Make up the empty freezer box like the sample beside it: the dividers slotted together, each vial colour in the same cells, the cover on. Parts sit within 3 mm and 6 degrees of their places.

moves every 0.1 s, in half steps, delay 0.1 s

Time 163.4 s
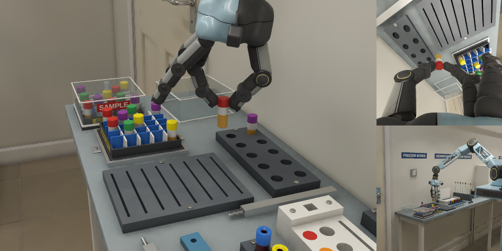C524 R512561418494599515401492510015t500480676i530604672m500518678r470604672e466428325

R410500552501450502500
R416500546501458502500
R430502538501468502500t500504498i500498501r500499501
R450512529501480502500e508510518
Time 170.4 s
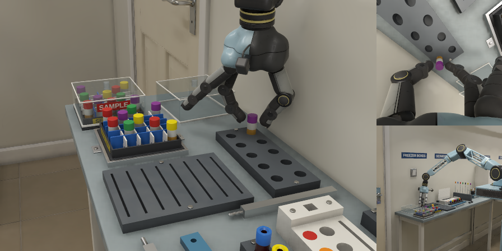C524 R531578440506599513409500541027t500474676i530625656m500524678r470623659e473443353

Rt500504500m500496500r500502498
R498500501t500505500m500495500
Rt500505500m500495500
Rt500505500m500494500
Rt500502499i500499501m500496499r500502498
Rt500505498i500494505m500492497r500499501
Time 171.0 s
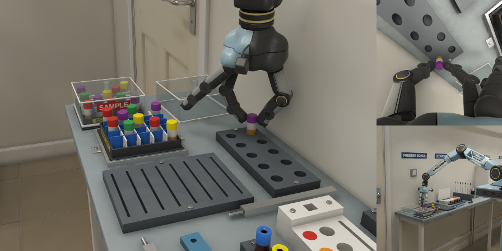C524 R531578440506599513409500541017t500479676i530625656m500519679r470622660e473443353

Ri500493506r500495504
Rt500505499i500493506r500493505
Rt500505499i500492506r500493505
Ri500492506r500492506
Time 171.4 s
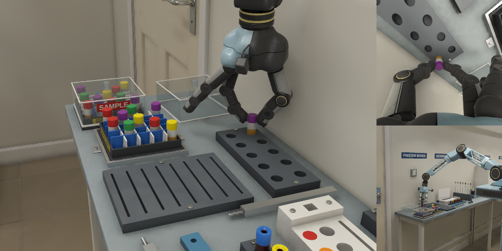C524 R531578440506599513409500541015t500480675i530619662m500518678r470617664e473443353

R500494500i500492506m500493498r500492505
R500484500i500492505r500492505
R500466500
R500448500i500495503r500495503
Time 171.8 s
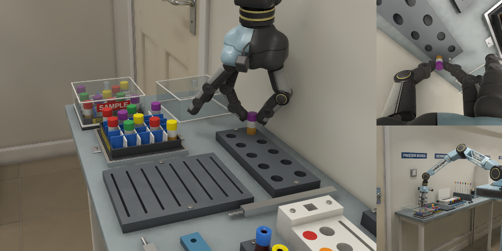C524 R531576440506599513409500541015t500480676i530608670m500518678r470606671e473441352

R500438500i500495503r500495502e488468486
R496438498e487468485
R483452494498496501500r500497501e486468483
R460474486498490501500
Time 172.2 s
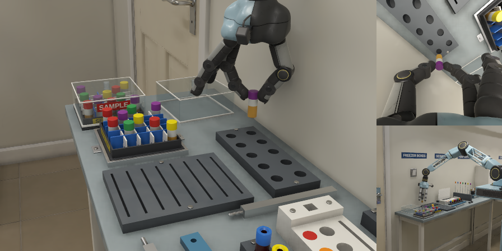C524 R530563440506599513409500541015t500480676i530603673m500518678r470601673e469433349

R435490480500482500500
R417496472500472500500
R408498468501466502500
R403500468501460502500
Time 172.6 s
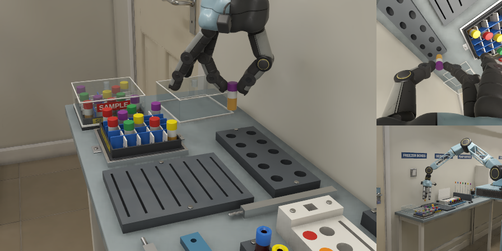C524 R514561435504599513403501525015t500480676i530602673m500518678r470600673e465424342

R401500469499456503500
R400500467499456503500e487480457
R400500467499458503500e487482457
R403500468501460502500e486480464
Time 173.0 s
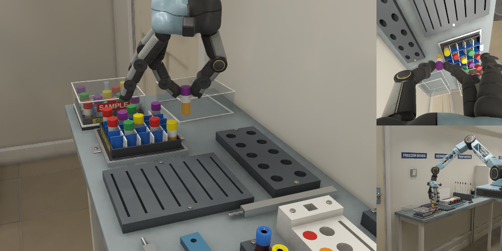C524 R493561428499599514400500493015t500480676i530602673m500518678r470600673e461418333

R407500470501464502500e484478472
R412500472498470501500e484480479
R431506477498478501500e489488488
R457518485499488503500
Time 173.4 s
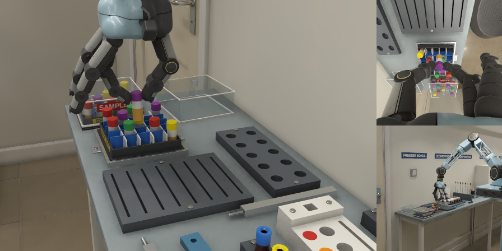C524 R475561422497599513405501470015t500480676i530602673m500518678r470600673e458414330

R477526492
R492528498
R497520499
R500508500500500500500
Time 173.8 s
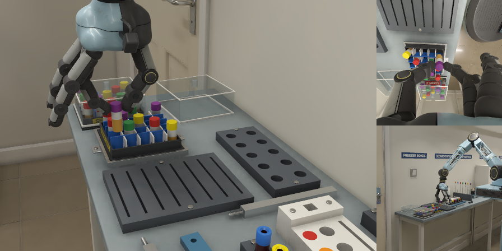C524 R468566420495599513406500465015t500480676i530602673m500518678r470600673e459415331

hold
hold
R500500500
hold
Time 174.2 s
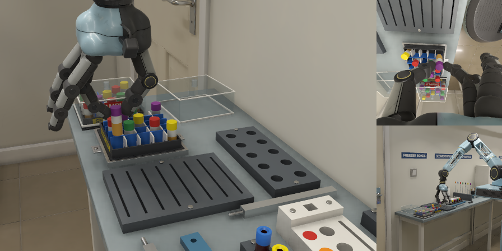C524 R468567420495599513406500465015t500480676i530602673m500518678r470600673e459415331

hold
hold
R501504502
R503510501
R502514499
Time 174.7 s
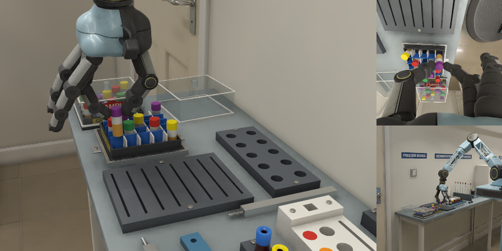C524 R469568420495599513406500465015t500480676i530602673m500518678r470600673e459416331

R500516500
R500518500
R500522500
R499524498
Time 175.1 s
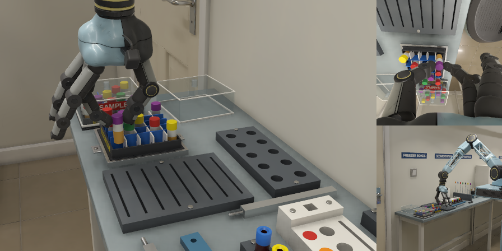C524 R469572420495599513406500465015t500480676i530602673m500518678r470600673e461418333

R497526499
R500520500
R500514500
hold
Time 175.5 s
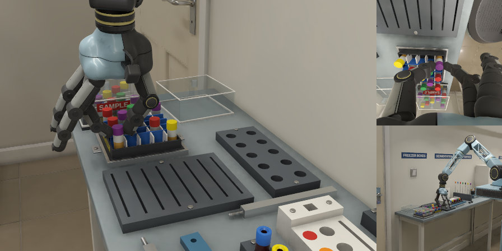C524 R469576420495599513406500465015t500480676i530602673m500518678r470600673e463421335

hold
hold
Rt500502499i500499500m500496499
Rt500499500i500499500m500499500
R500498500i500501500m500501500
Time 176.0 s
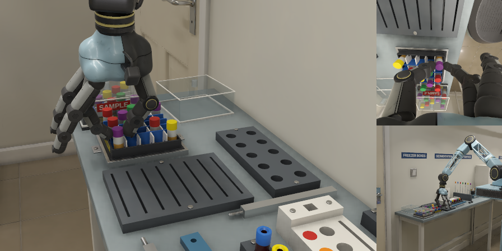C524 R469577420495599513406500465015t500480676i530601673m500518678r470600673e463421335

Rt500499500i500501500
Rt500499500m500501500
Rm500501500
Rt500495500i500501499m500505500r500502499
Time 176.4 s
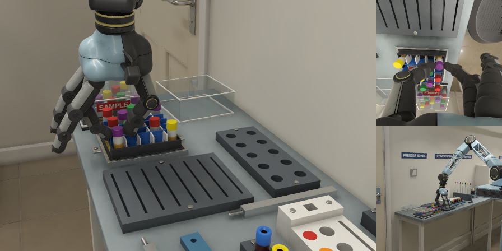C524 R469576420495599513406500465018t500478676i530603673m500520678r470600673e463421335

Ri500511493r500512493
Ri500515490r500515491
Ri500515489r500515490
Ri500512490r500512491
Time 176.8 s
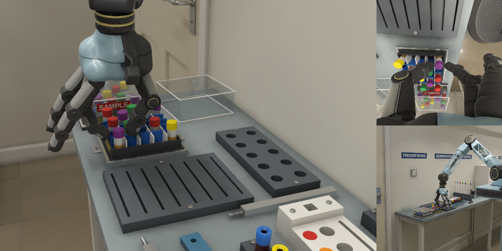C524 R469576420495599513406500465027t500474676i530613666m500524678r470612667e463421335

Ri500509493r500510493
Rr500507495
Ri500503498r500504497
R500494500
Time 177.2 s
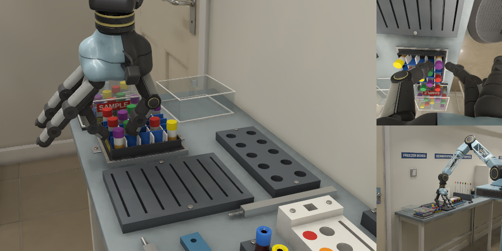C524 R469576420495599513406500465028t500474676i530625657m500525678r470624658e463421335

R500482500
R502470503
R506462510500502500500
R517466525498510501500r500501499
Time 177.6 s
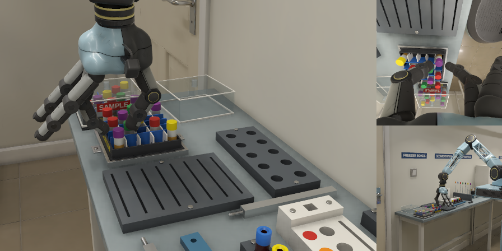C524 R469572421495599513406500465028t500474676i530625657m500525678r470624658e461418334

R525480543498522501500
R537490564496534500500
R545494578496548500500
R548494583493558500500
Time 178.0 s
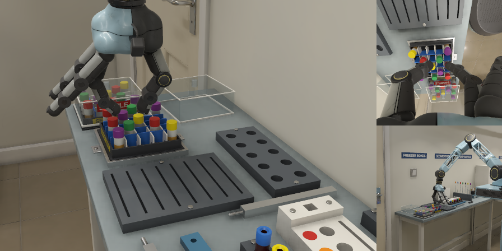C524 R475567432497599511401499485028t500474676i530625657m500525678r470623658e461418345

R550494582493562500500e497512587
R549494581493564500500
R547494577493564500500
R545494578495564499500
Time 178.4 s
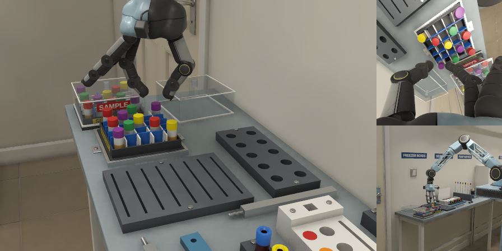C524 R485566447500600507404498527028t500474676i530625657m500525678r470623658e460421359

R545494578495564499500
R549494581493564500500
R551494584493562500500
R547496582495552499500
